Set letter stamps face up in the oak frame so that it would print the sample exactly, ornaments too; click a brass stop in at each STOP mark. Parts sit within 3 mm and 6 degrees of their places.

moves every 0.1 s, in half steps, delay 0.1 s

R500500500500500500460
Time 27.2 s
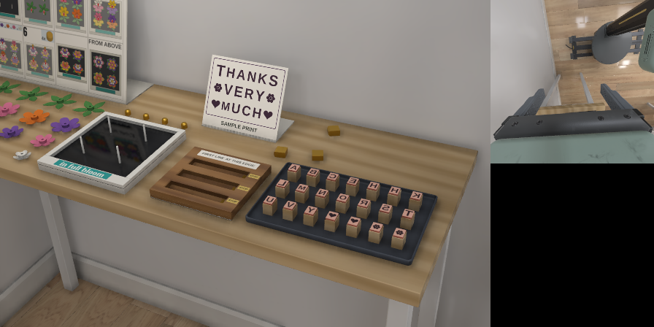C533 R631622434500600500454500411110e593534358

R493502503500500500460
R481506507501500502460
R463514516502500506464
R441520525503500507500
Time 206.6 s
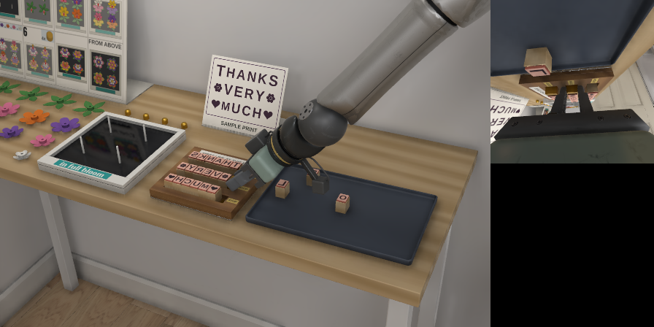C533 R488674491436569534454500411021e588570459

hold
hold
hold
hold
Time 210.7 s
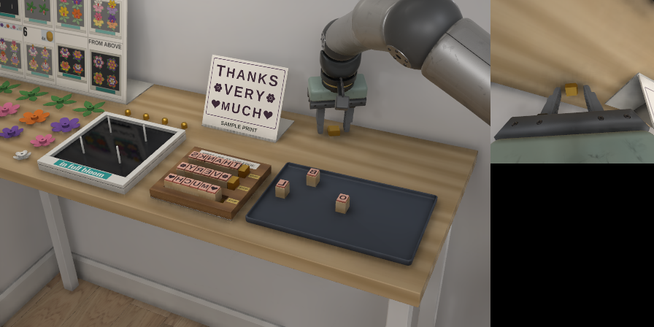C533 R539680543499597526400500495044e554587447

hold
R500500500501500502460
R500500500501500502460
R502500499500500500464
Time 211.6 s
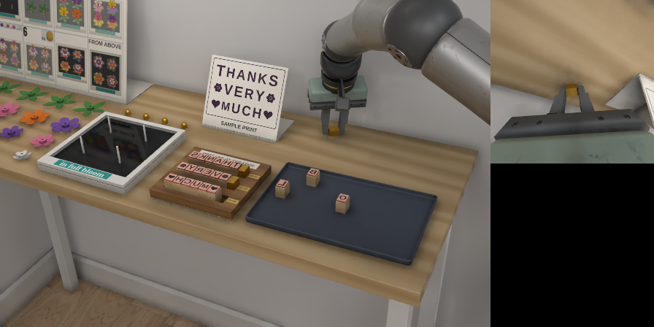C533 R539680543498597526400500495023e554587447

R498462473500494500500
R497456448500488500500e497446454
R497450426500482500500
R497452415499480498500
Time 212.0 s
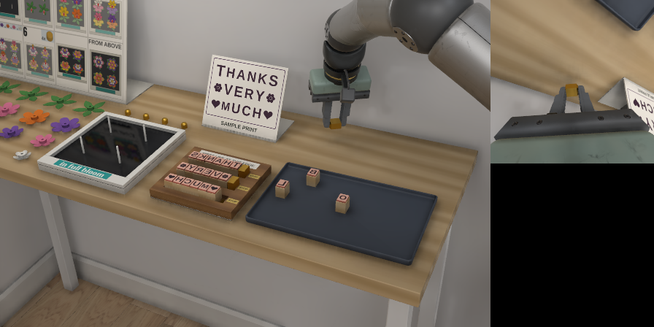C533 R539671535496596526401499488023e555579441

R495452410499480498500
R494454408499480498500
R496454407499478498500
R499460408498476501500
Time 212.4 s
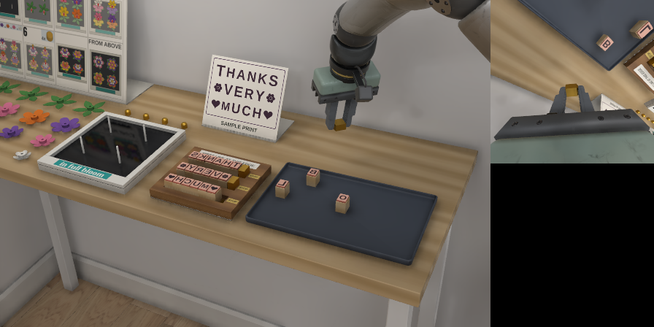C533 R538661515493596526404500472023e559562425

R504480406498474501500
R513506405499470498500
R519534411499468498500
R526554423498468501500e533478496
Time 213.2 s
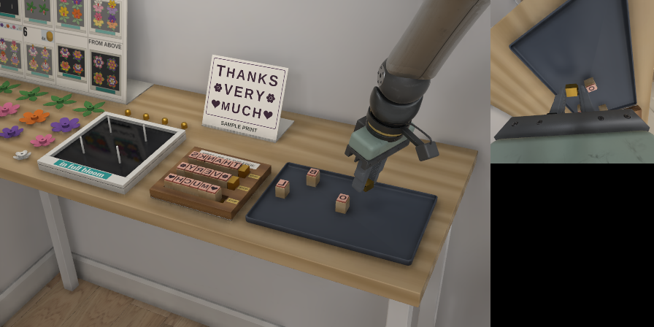C533 R546673479483596520425500434023e576545414

R504534488
R502520495500498500500
R500510500
hold
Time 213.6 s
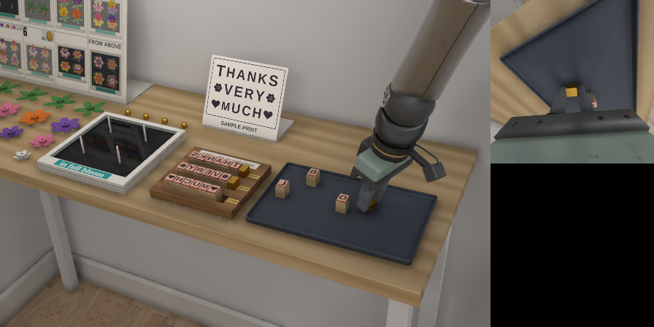C533 R547679477482597519428500431023e577547420

hold
R501500502500500500521
hold
R500500500
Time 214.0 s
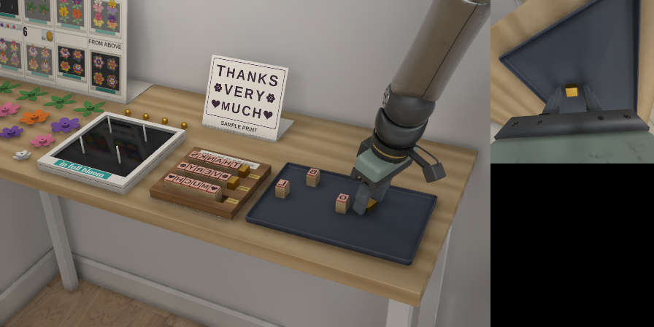C533 R547680477482597519428500431044e577547420

hold
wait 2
R500488500
R500476500498502501500
R502468499495508498500
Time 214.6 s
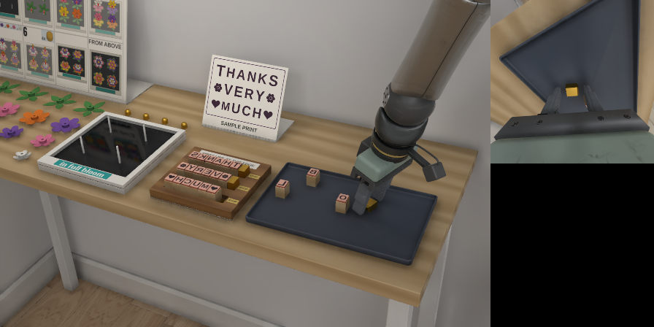C533 R547678477482597519428500431044e577547419

R503466501490514495500
R504478499487520494500
R506494500483526494500
R504502500480530493500
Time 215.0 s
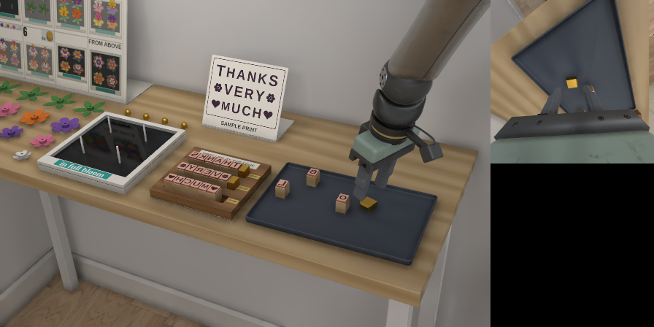C533 R547672477486598514421498439044e575546413

R504502500480530493500
R504500500482530492500
R504500500482530492500
R504500499480528493500
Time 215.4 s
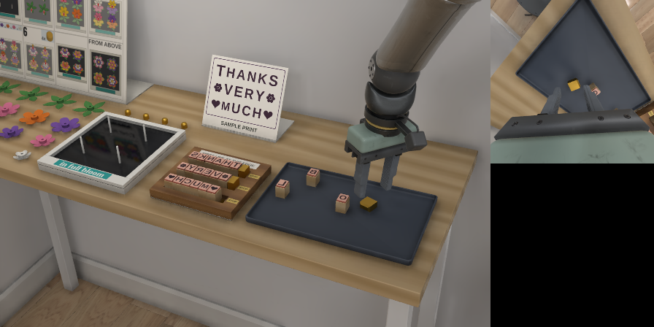C533 R548672477493600503410495456044e568550414

R506500498480528493500
R504500499480530493500
R502500499480530493500e477526518
R504500500480528493500
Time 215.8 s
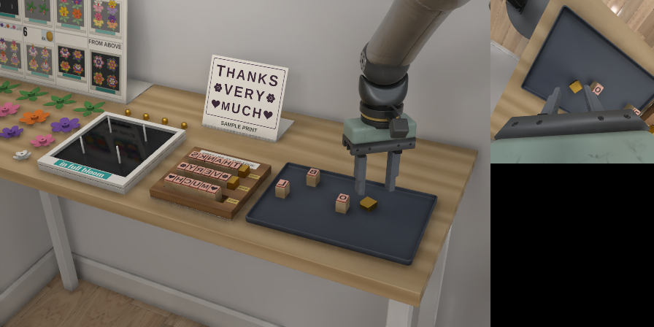C533 R549672477498599487402496482044e564554418

R504500499481528495500
R502498499480530499500
R500498500480530504500
R500500500481528507500
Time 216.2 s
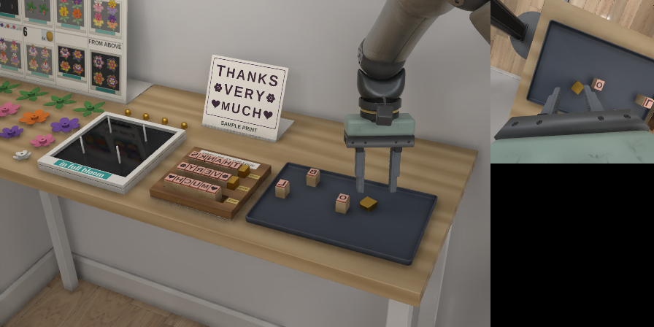C533 R550672477497596473400499505044e561559423

R498498501482528509500
R498498501482530509500
R498498501480530510500
R498498501480528510500
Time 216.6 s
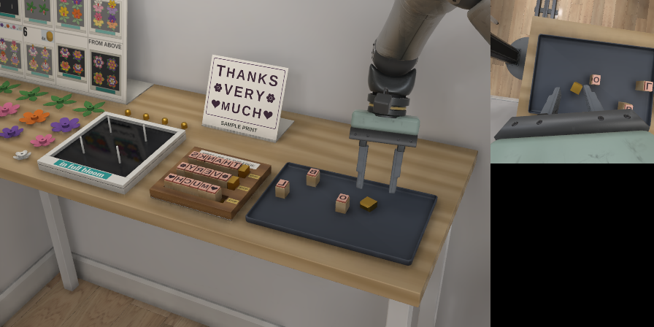C533 R550671477484591461404495528044e563561429

R498496501481528507500
R496496501481530507500
R497498503482530509500e508512525
R499498503480528510500
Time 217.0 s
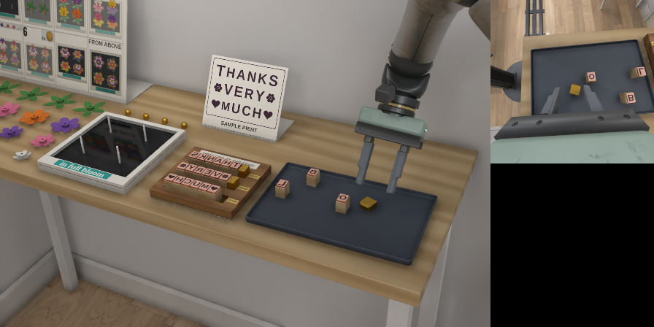C533 R549671477469583454413495550044e566563436

R499496503482528509500
R499498503484526508500
R499500503485522506500
R498508501491514504500
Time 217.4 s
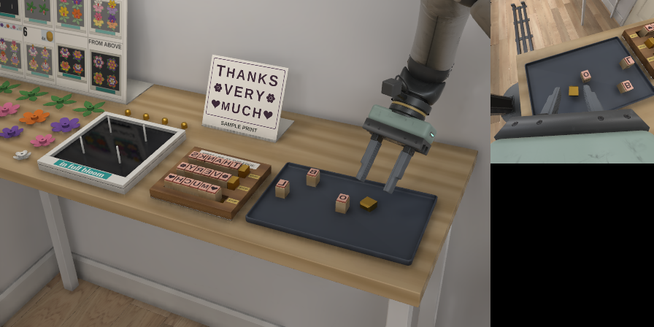C533 R549670478453574451426498567044e568565441

R500514500
R500510500498502501500
R500504500
R500502500
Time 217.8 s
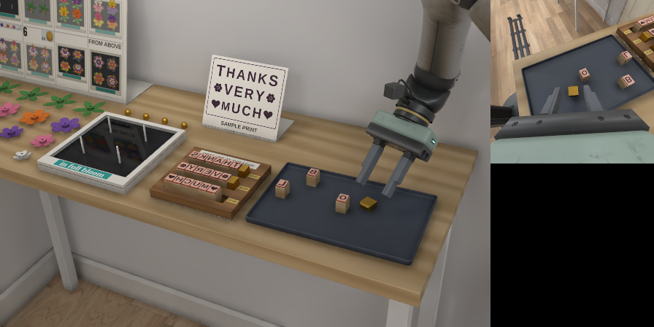C533 R548672478449571451431500572044e569567443

hold
hold
hold
R499512503
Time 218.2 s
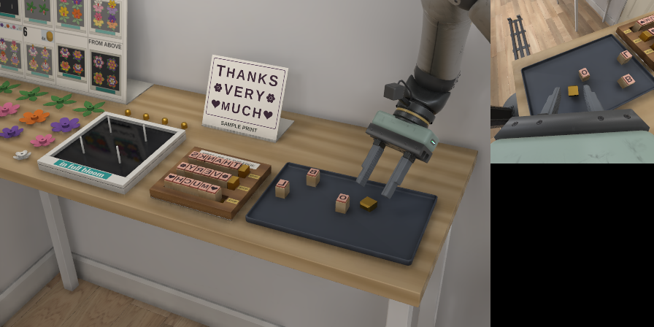C533 R548672478449570451431500572044e569567444

R499524503
R498528501
R500524500502500499500
R500514500
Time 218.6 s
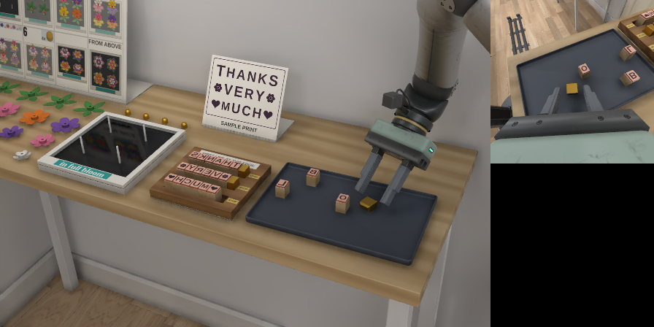C533 R548677478449571451431500572044e568570446

R500506500
hold
hold
R500500500500500500460
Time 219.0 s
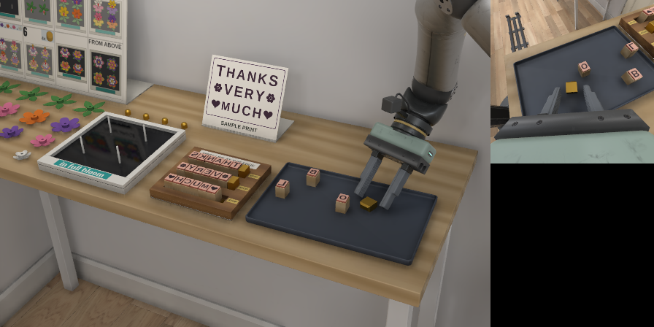C533 R548679478449571451431500572044e567571446

R500500500500500500460
R500500500500500500477
hold
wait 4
R500486500
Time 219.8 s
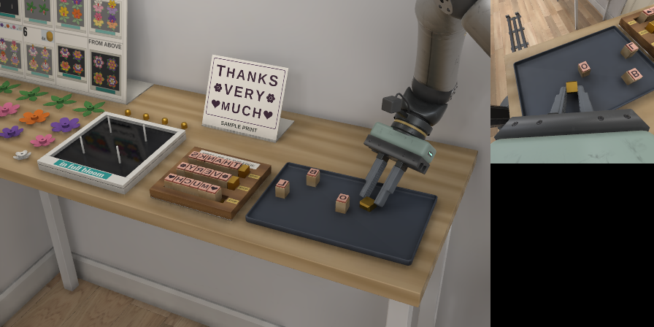C533 R548679478449571451431500572021e567571446

R500470500
R500442500500498500500
R496426500502496499500e510458464
R485442499511486496500
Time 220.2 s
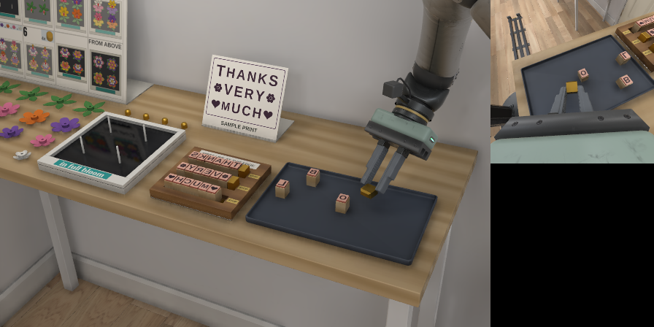C533 R548669478450571451430500572021e569566443

R474472499519476493500
R470490501523472493500
R470498501525472492500
R470502501524472491500
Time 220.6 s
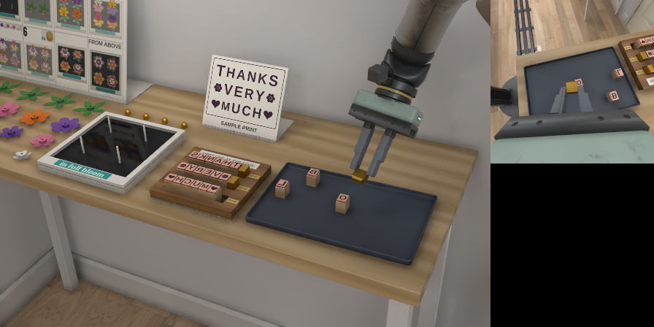C533 R543663478462580455418493558021e567560435

R470502501524472491500
R470502501525472492500
R470502501523472493500
R471502503522472491500
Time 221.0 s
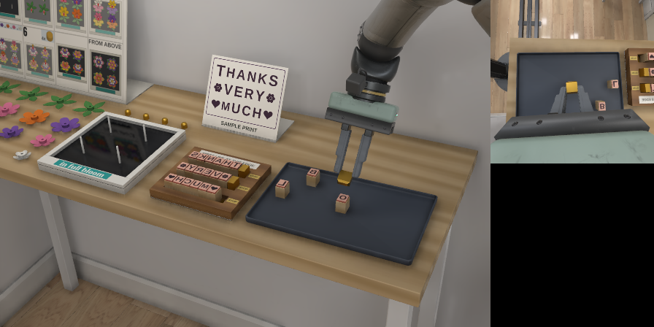C533 R536664478476590464408490537021e563559427

R469500503524474491500
R469500503525474492500
R469500503525472492500
R469500503524472491500
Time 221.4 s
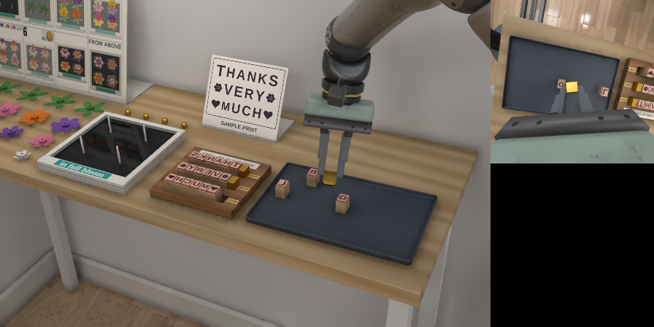C533 R529664479488597478401491515021e559559420

R469500503524472491500e477508462
R470500505523472493500
R467500504524472495500
R465498505524472501500
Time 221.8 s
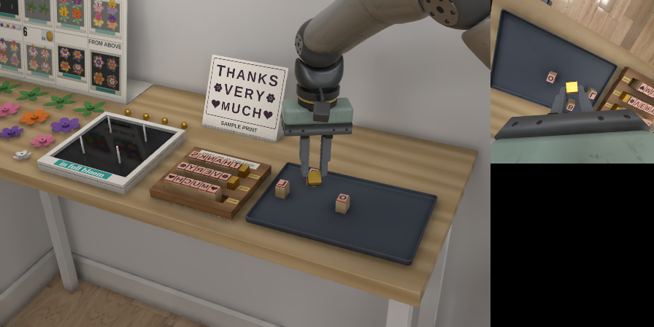C533 R522664480497600494400497492021e555560412

R463498504524472506500
R463498504521472511500
R460498503520472514500
R462496502521474515500
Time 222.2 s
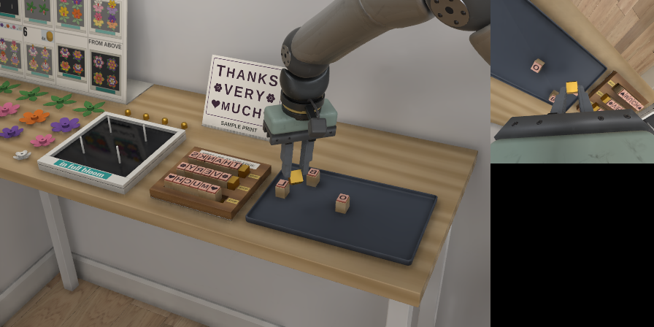C533 R514664481491599511405495470021e555558407

R462496502521474515500
R462496502521472515500
R460496503521472515500
R462496502520472514500
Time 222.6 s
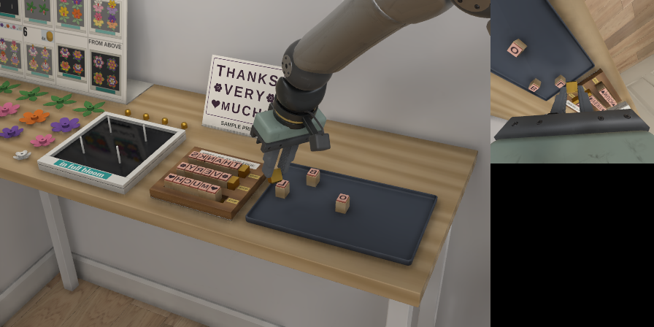C533 R505663481476594523415491449021e559555406

R462496502520472514500
R460496501521472515500
R460496501521472515500
R461496500519472516500
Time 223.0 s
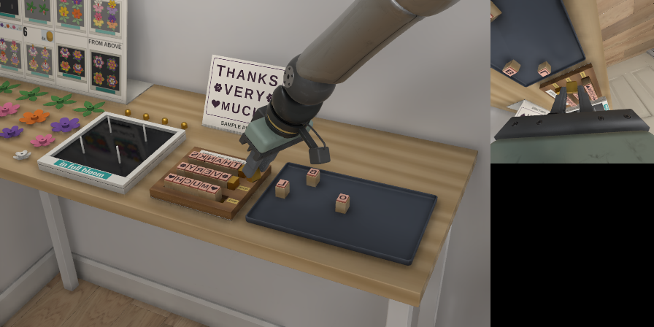C533 R496662481460586531429492430021e564552411

R461496500519472516500
R463494499520474514500
R463498497518474514500
R470518499515478511500
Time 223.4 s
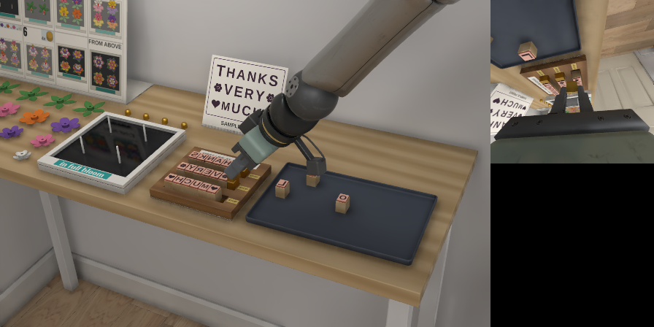C533 R488662481445576534446498416021e574552428

R479540502510484509500
R486542497505492507500
R496530501
R499518498
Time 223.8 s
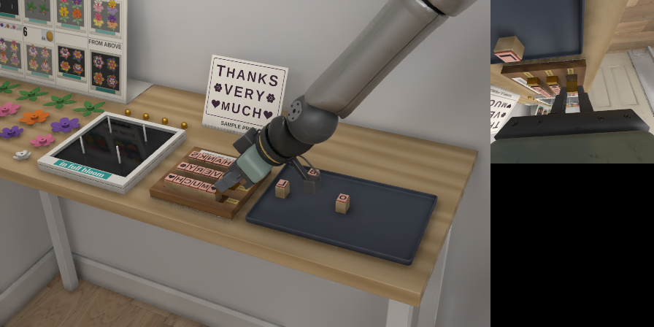C533 R484669481437571533454500411021e580561445

R500508500
hold
hold
hold
R501504502
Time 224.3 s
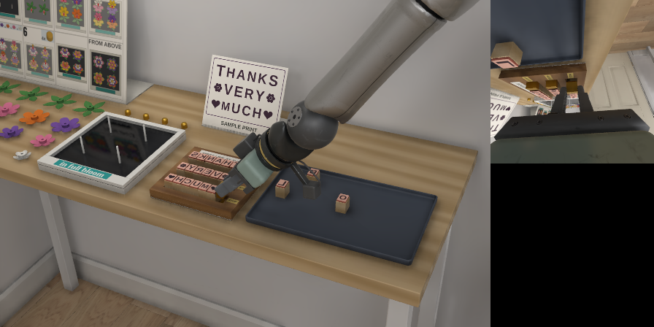C533 R484671481437571533454500411021e580562447

R499508503
R497510503
R498512501
R500514500
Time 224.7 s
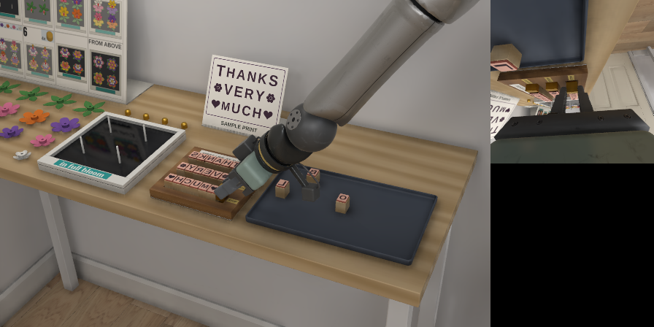C533 R483672482437571533454500411021e579564448

R500514500
R500512500
R500514500
R500518500
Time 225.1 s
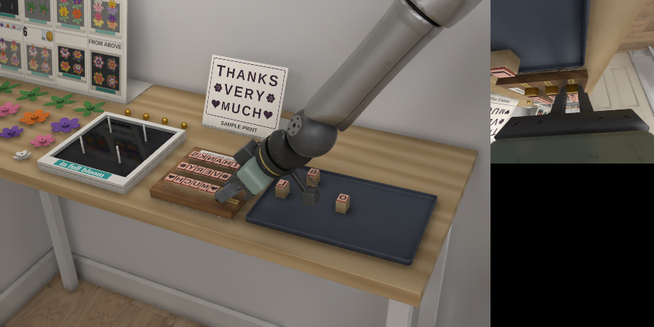C533 R483674481437570533454500411021e579565450

R500520500
R500520500
hold
hold
R500510500
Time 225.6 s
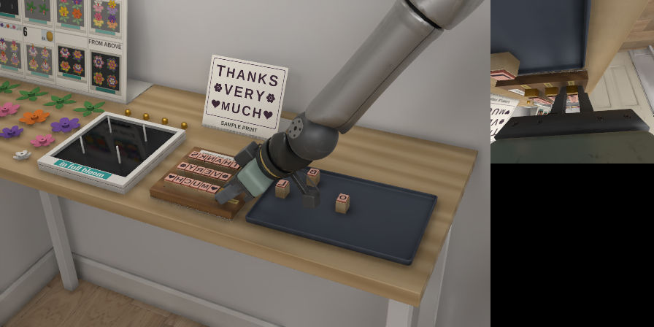C533 R483675481436569533454500411021e580566451

R500504500499498496514
hold
hold
hold
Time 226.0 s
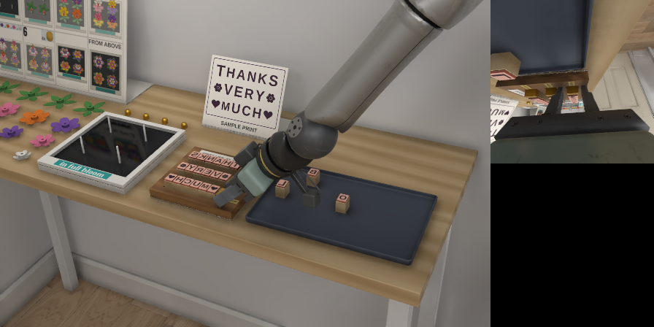C533 R483675482437570533454500411035e579566450

hold
hold
R501490497
R505474496500500500525e510480487
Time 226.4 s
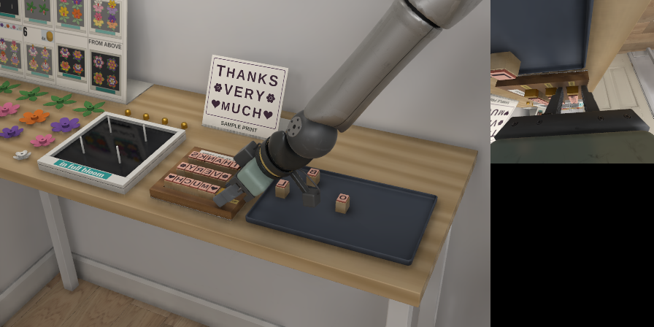C533 R483675482437571532455500411035e579566450

R511448496e520462473
R519430493e526446456
R527422485e531438443
R528422485e534440438
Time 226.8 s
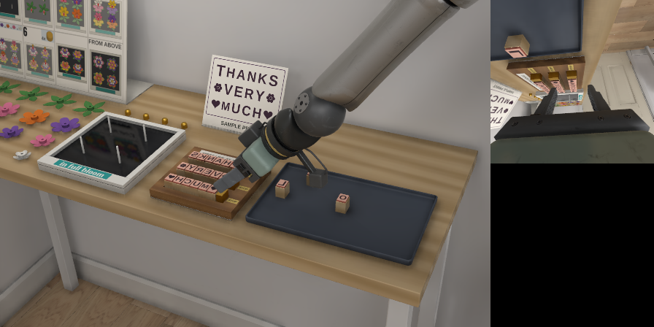C533 R487662480437570532455500411060e583558444

R527434485e530452443
R522448489e523464455
R512466493e514478469
R507480495e507488480
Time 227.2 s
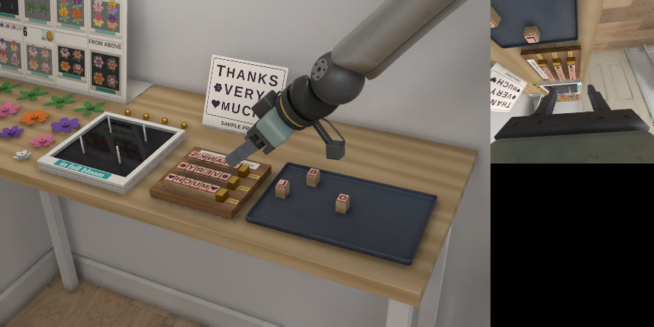C533 R492648477437570533454500411060e590547432

R504492499e503494490
Re501498497
hold
hold
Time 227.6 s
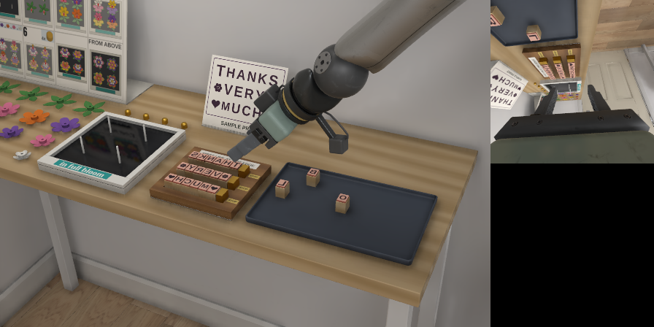C533 R493647477437571532454500411060e591545429

hold
hold
hold
hold
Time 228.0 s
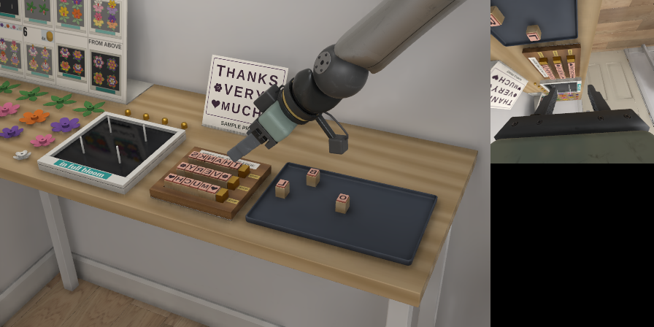C533 R493647477437571532455500411060e591545429

hold
hold
hold
hold
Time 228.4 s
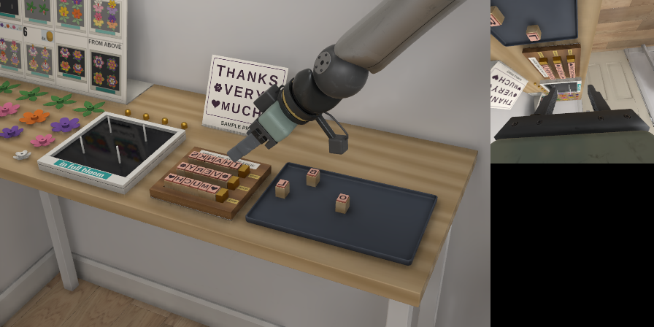C533 R493647477437571532455500411060e591545429

done
